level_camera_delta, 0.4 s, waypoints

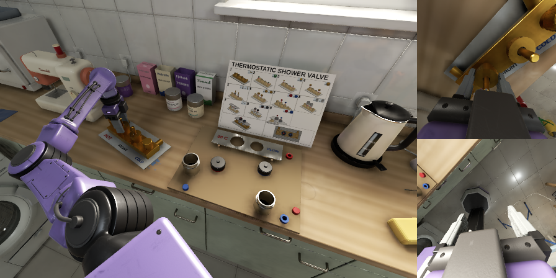R 382 335 -48, 0 100 0, 68 0 -73, 94. L -367 530 597, 0 100 0, -1 0 -100, 50. Base. Head 47 46. Camera 604, 0 72 70, 100 0 0

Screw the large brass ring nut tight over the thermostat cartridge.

R501500500 L500500499500618500488 B500500500
